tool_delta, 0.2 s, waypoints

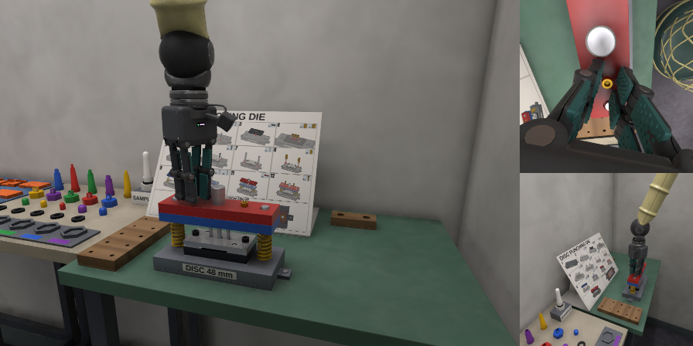R -121 170 554, -1 100 -1, -64 -2 -77, 19. Base. Camera 1114, 0 24 97, 100 0 0

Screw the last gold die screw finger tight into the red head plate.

R500501501499500445501 B500500500
